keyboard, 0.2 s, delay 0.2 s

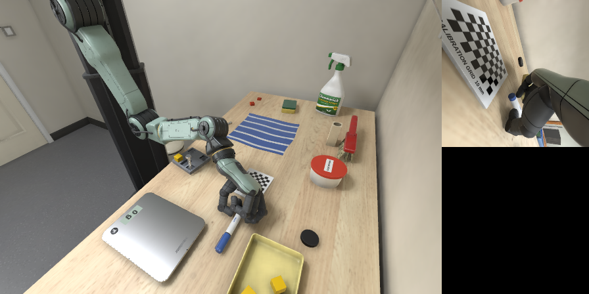R 22 486 309, -24 78 -57, 86 -10 -50, 19, tips 21 30 128, 23 83 130, 8 53 89, -13 49 80. Camera 491, -3 61 79, 100 5 0

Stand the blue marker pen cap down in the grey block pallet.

> f1 x6 thumb 0 4 0 index 0 -5 0
